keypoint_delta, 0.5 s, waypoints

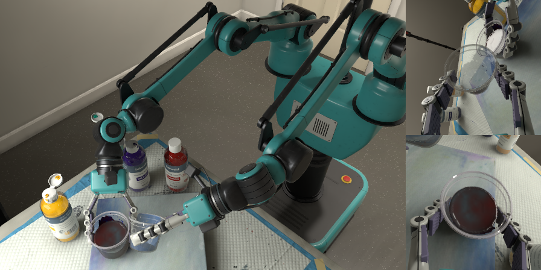R -216 807 459, 5 65 -76, -100 0 -7, 83. L -117 708 413, -87 46 -16, 24 69 68, 67. Camera 1644, 0 71 71, 100 0 0

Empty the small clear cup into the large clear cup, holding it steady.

R500500500495501499504501500 L593516509492487514523540481
